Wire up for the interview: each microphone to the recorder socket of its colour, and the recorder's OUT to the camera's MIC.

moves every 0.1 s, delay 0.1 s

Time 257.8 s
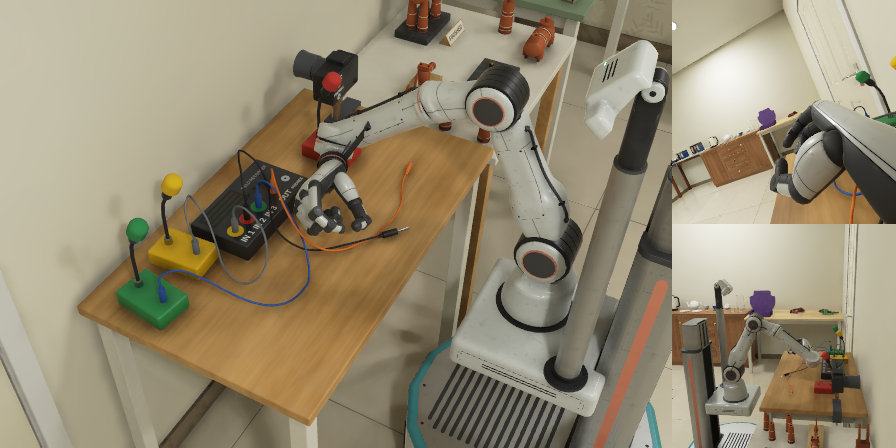C543 R508779547546535419430458442011t525544655i525590657m509562605r486557594l469556584e577720576

R512517513514479514500
R511516512513480512500
R507510508508488507500
R503503503503495503500
hold
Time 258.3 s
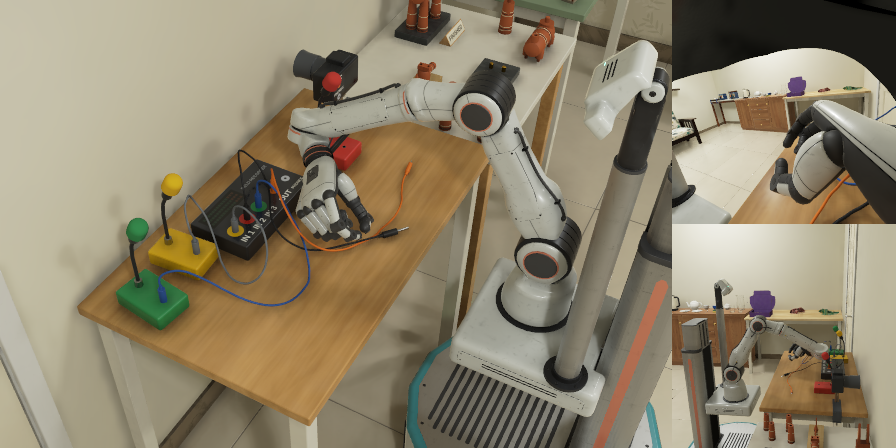C543 R514788554558560446460463416011t525544655i525590657m509562605r486557594l469556584e571723576

hold
R505507507506491505500
R509515514512482510500
R510517517513478512500
R510516518513476512500
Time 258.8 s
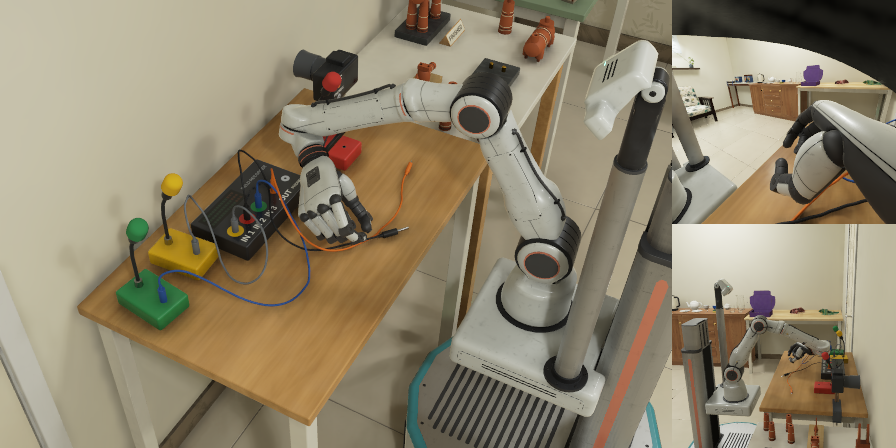C543 R517793559560571464479470407011t525544655i525590657m509562605r486557594l469556584e570723575

R509515519513476511500
R507513519512476510500
R506511519511477509500
R504509518510478508500
R503507514507483506500
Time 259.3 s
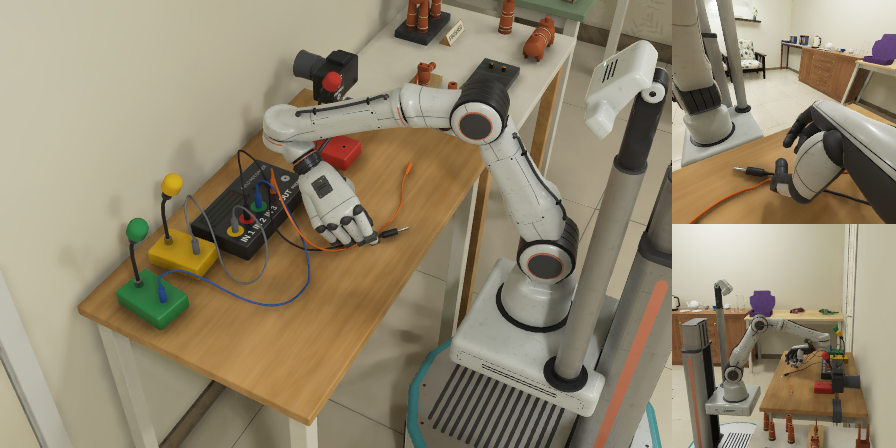C543 R520802572552585507526492404011t525544655i525590657m509562605r486557594l469556584e568723570

R502504510505489504500
hold
R501499501501499501500
hold
hold
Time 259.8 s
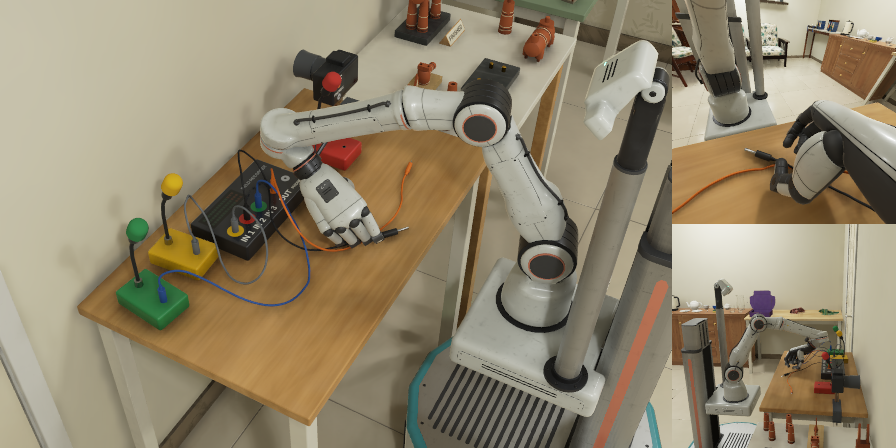C543 R520804576546586520540500408011t525544655i525590657m509562605r486557594l469556584e569722568

hold
R509501503t500502499i500499499r500500499
R518504506t500504499i500496499m500500498r500500497l501500498
R522509507t500501500i500499500m499500500r500499500l501500500
R521514507t500503499i500498499m500500499r500500499l501500499
R515516505t500499501i500501501m500500502r500500501l500500502
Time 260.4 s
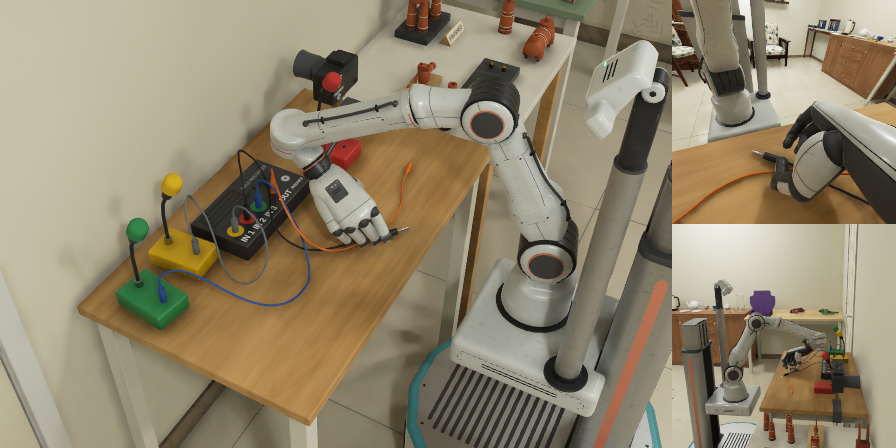C543 R526806578546587520539500408008t525546654i525588656m509562604r486557592l470556583e573720568

R508515503l500500501
R504512501r500500501
R502509501t500499500
R501505500
hold
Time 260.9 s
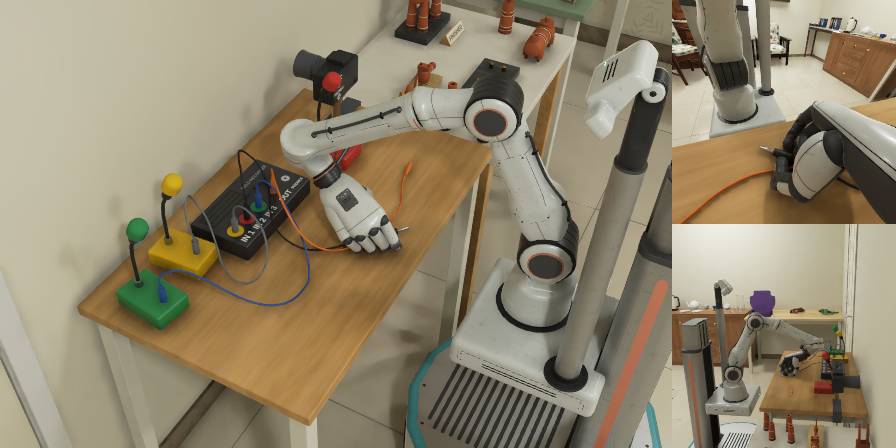C543 R530813579546586520539500408008t525546654i525588656m509561606r486557594l470556584e574720568

Rt498499501i499500501
hold
Rt498501501i499498501
Rt499504501i500496501
hold
Ri501496501
